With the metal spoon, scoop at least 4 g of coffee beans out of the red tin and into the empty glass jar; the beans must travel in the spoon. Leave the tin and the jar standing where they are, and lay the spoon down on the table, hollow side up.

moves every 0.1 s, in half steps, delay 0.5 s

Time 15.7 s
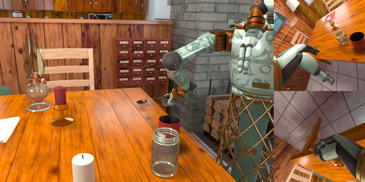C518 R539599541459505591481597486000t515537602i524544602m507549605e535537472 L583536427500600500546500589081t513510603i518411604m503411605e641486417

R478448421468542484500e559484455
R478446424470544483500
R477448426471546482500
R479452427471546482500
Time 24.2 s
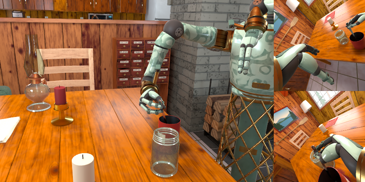C518 R521569419560514421420519443000t514535602i519546605m502543602e535511469 L583536426500600500546500589081t513510603i518411604m503411605e642486417

R503502504506504494500i502496500m498495499
R503502504504502497500i502495499m498491498e506502490
R503500502i501492498e503508490
Ri500489496m500490496
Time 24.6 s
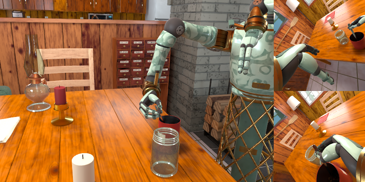C518 R520572420554516417418533453000t514538601i516547605m505545602e536509469 L583536426500600500546500589081t513510603i518411604m503411605e642486417

Ri499488495m502488493
Ri499490496m503488492
hold
hold
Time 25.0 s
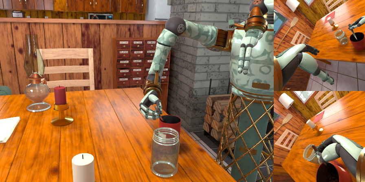C518 R520573420552517416418538457000t514537601i518547606m503545603e537508468 L583536427500600500546500589081t513510603i518411604m503411605e642486417

hold
hold
hold
hold
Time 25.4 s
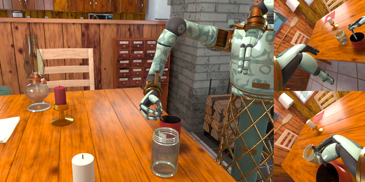C518 R520573420552517416418538457000t514535602i519544605m502542603e537509468 L583536426500600500546500589081t513510603i518411604m503411605e641486417

hold
hold
hold
hold
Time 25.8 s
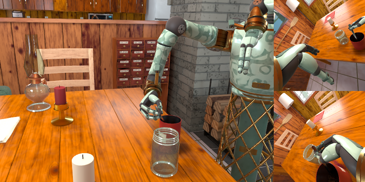C518 R520573420552517416418538457000t514535602i519544605m502542603e537509468 L583536426500600500546500589081t513510603i518411604m503411605e642486417

hold
hold
hold
hold
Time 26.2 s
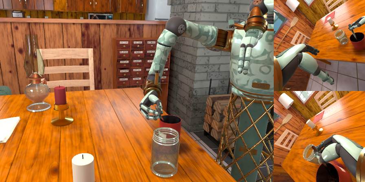C518 R520573420552517416418538457000t514535602i519544605m502542603e537509468 L583536426500600500546500589081t513510603i518411604m503411605e642486417

hold
hold
hold
hold
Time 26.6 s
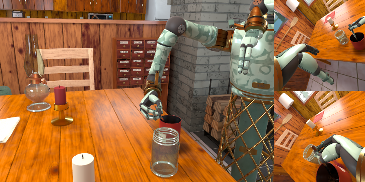C518 R520573420552517416418538457000t514535602i519544605m502542603e537509468 L583536426500600500546500589081t513510603i518411604m503411605e642486417

hold
hold
hold
hold
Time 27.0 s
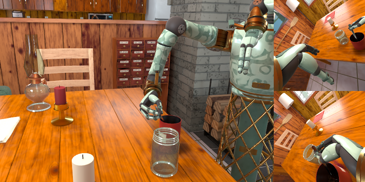C518 R520573420552517416418538457000t514535602i519544605m502542603e537509468 L583536426500600500546500589081t513510603i518411604m503411605e642486417

hold
hold
hold
hold
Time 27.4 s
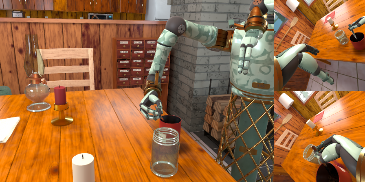C518 R520573420552517416418538457000t514535602i519544605m502542603e537509468 L583536426500600500546500589081t513510603i518411604m503411605e642486417

hold
hold
hold
hold
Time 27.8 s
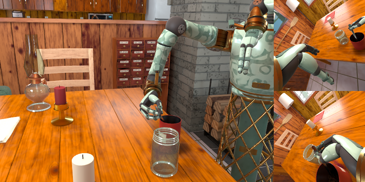C518 R520573420552517416418538457000t514535602i519544605m502542603e537509468 L583536426500600500546500589081t513510603i518411604m503411605e642486417

hold
hold
hold
hold
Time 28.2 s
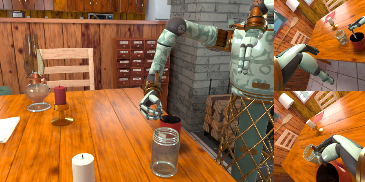C518 R520573420552517416418538457000t514535602i519544605m502542603e537509468 L583536426500600500546500589081t513510603i518411604m503411605e642486417

R502496501501502498500
R499494502503504495500
R495488502508508490500
R491486500510512487500
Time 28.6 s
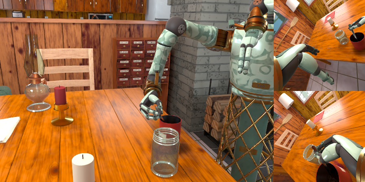C518 R520573420552517416418538457000t514535602i519544605m502542603e537509468 L583536426500600500546500589081t513510603i518411604m503411605e642486417

R487486499511518484500
R481486501513520480500
R478488502513520477500
R477492503513520477500
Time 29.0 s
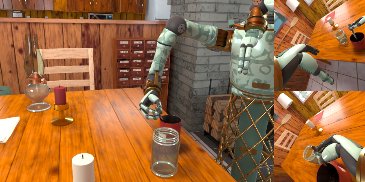C518 R520572420551517415418540459000t514535602i519544605m502542603e537508468 L583536426500600500546500589081t513510603i518411604m503411605e642486417

R476496505511520476500
R476498505509518475500
R478502506509516475500
R478506506510516474500
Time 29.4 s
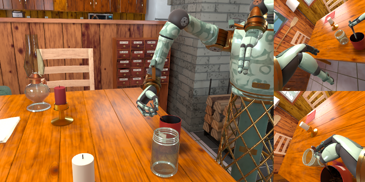C518 R516570420542518411420553472000t514535602i519544605m502542603e539502468 L583536426500600500546500589081t513510603i518411604m503411605e642486417

R480510507508516473500
R482512508508516473500
R483514509507514472500
R485516510507514472500
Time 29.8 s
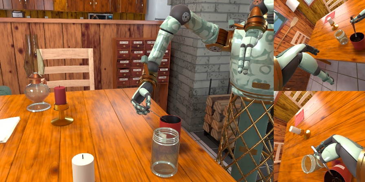C518 R510569420533519407428569489000t514535602i519544605m502542603e540499469 L583536426500600500546500589081t513510603i518411604m503411605e641486417

R487516511505514471500
R490516513505512471500
R492512514505512471500
R493508512505512471500
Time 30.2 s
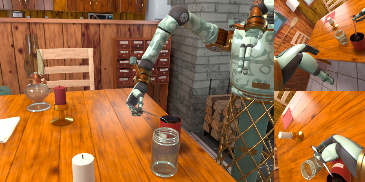C518 R504571422526519405443582501000t514535602i519544605m502542603e539500470 L583536426500600500546500589081t513510603i518411604m503411605e642486417

R494506510502510471500
R496506511502510471500
R499508513502510471500
R502512513499510472500
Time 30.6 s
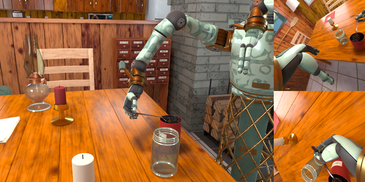C518 R500575424521518404463593509000t514535602i519544605m502542603e537504471 L583536426500600500546500589081t513510603i518411604m503411605e642486417

R505514512499510472500
R508514511499508472500
R509512509500508475500
R507510508500506479500
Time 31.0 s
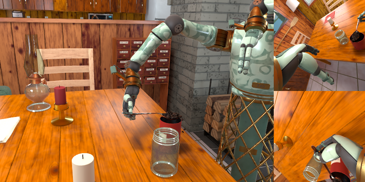C518 R498577426517516403486598514000t514535602i519544605m502542603e535508471 L583536426500600500546500589081t513510603i518411604m503411605e642486417

R506506506502504485500
R504502505500502491500
R505500503
hold
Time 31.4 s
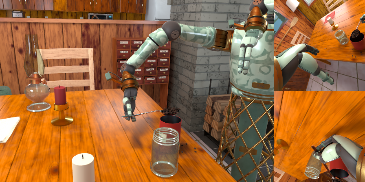C518 R498580428513513402508599514000t514535602i519544605m502542603e533513473 L583536426500600500546500589081t513510603i518411604m503411605e642486417

hold
hold
hold
hold
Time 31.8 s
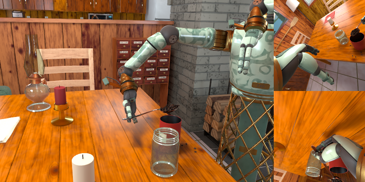C518 R498582430511512401520597514000t514535602i519544605m502542603e532517474 L583536426500600500546500589081t513510603i518411604m503411605e642486417

hold
R504496500500502500500
R503496495500504500500
R501492489498506499500
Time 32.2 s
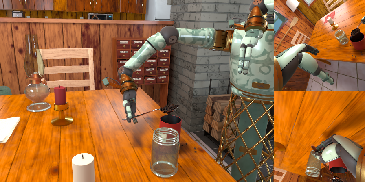C518 R498582430511512401520597514000t514535602i519544605m502542603e532517474 L583536426500600500546500589081t513510603i518411604m503411605e642486417

R499490486498510499500
R496490479500514500500
R492490473500516500500e510506478
R492490468498518499500e511508476
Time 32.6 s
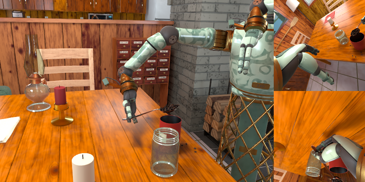C518 R498582429511512401520597514000t514535602i519544605m502542603e532517474 L583536426500600500546500589081t513510603i518411604m503411605e642486417

R493494467498520499500e508504486
R491496467497520501500e508508486
R491496467499518502500e509510484
R491496470502516505500e507510483
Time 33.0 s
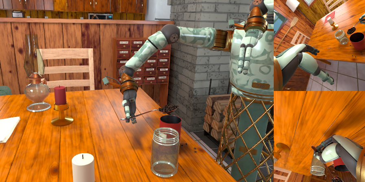C518 R496581426504511401522597512000t514535602i519544605m502542603e533515472 L583536426500600500546500589081t513510603i518411604m503411605e642486417

R491492472500510512500e510510483
R492486477501502519500e510504487
R494478483504496525500
R493472487507492529500
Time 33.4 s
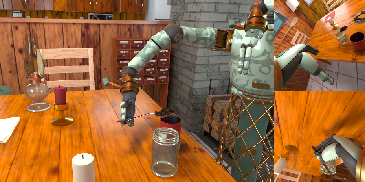C518 R493579418489510401523597507000t514535602i519544605m502542603e535515468 L583536426500600500546500589081t513510603i518411604m503411605e642486417

R495468488506488531500
R496466486505486532500
R496466486506486535500
R501468487504486534500
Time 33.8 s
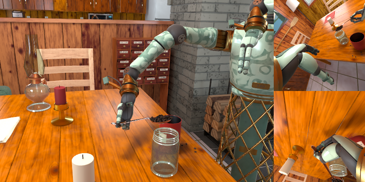C518 R490578412482510402515599507000t514535602i519544605m502542603e537515465 L583536426500600500546500589081t513510603i518411604m503411605e642486417

R506468485502486533500
R512468482501484535500
R516470479499480534500e512494491
R519470478499478534500
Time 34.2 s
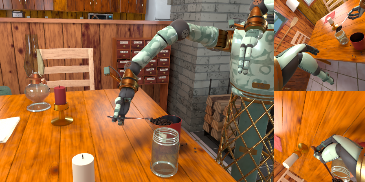C518 R487572408487511401491599512000t514535602i519544605m502542603e539511463 L583536426500600500546500589081t513510603i518411604m503411605e642486417

R522470478498478536500
R522468480497480535500
R524470481495480534500
R528472486495478534500
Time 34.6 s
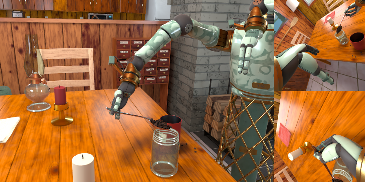C518 R488565404496511401464593512000t514535602i519544605m502542603e542506462 L583536426500600500546500589081t513510603i518411604m503411605e642486417

R534474489494478536500
R536476493492480535500e513496489
R540478495490480534500e512500486
R540480497489478535500
